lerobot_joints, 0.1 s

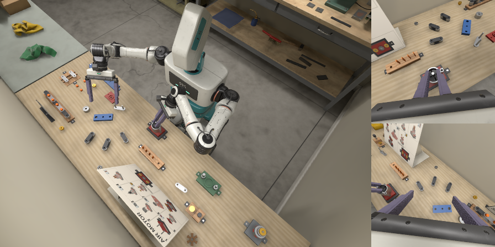R joints 72 63 -32 112 -88 97 10, 480 -272 222, 47 34 -82, 58 -81 0, 128. L joints 98 16 -83 134 -111 94 95, 351 -22 98, 51 -22 -83, -39 -92 0, 22. Torso joints 286. Base. Camera 700 456 1151, -38 -29 -88, -65 76 3
{"right_j1.pos": 72.4, "right_j2.pos": 62.9, "right_j3.pos": -32.1, "right_j4.pos": 112.2, "right_j5.pos": -88.1, "right_j6.pos": 97.4, "right_j7.pos": 10.1, "right_grip.pos": 100, "left_j1.pos": 98.2, "left_j2.pos": 15.5, "left_j3.pos": -83.3, "left_j4.pos": 134.4, "left_j5.pos": -111.5, "left_j6.pos": 94.1, "left_j7.pos": 95.0, "left_grip.pos": 17, "t1.pos": 285.7, "forward.pos": 0.0, "left.pos": 0.0, "turn_left.pos": 0.0}

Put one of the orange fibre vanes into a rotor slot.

{"right_j1.pos": 72.5, "right_j2.pos": 62.8, "right_j3.pos": -32.1, "right_j4.pos": 112.2, "right_j5.pos": -88.1, "right_j6.pos": 97.4, "right_j7.pos": 10.1, "right_grip.pos": 100, "left_j1.pos": 100.5, "left_j2.pos": 15.6, "left_j3.pos": -79.1, "left_j4.pos": 132.2, "left_j5.pos": -106.1, "left_j6.pos": 95.4, "left_j7.pos": 93.2, "left_grip.pos": 11, "t1.pos": 285.7, "forward.pos": 0.0, "left.pos": 0.0, "turn_left.pos": 0.0}
